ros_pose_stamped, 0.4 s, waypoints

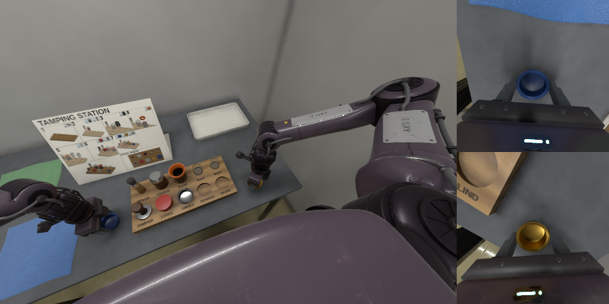R 350 -238 32, 0 0 -100, 68 -73 0, 66. L 400 361 26, -1 0 -100, 100 5 -1, 66. Base. Camera 123 -25 657, 54 -21 -81, -36 -93 0
right_pose: {position: {x: 0.3501, y: -0.2377, z: 0.0316}, orientation: {x: -0.930, y: -0.368, z: 0.001, w: 0.001}}
right_gripper: {position: 0.0656}
left_pose: {position: {x: 0.4000, y: 0.3609, z: 0.0257}, orientation: {x: -0.688, y: -0.726, z: 0.000, w: 0.004}}
left_gripper: {position: 0.0661}
base: {forward: 0.0000, left: 0.0000, turn_left: 0.000}

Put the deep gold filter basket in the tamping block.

right_pose: {position: {x: 0.3529, y: -0.2268, z: 0.0768}, orientation: {x: -0.929, y: -0.370, z: 0.000, w: 0.002}}
right_gripper: {position: 0.0632}
left_pose: {position: {x: 0.3997, y: 0.3607, z: 0.0261}, orientation: {x: -0.688, y: -0.726, z: 0.000, w: 0.003}}
left_gripper: {position: 0.0636}
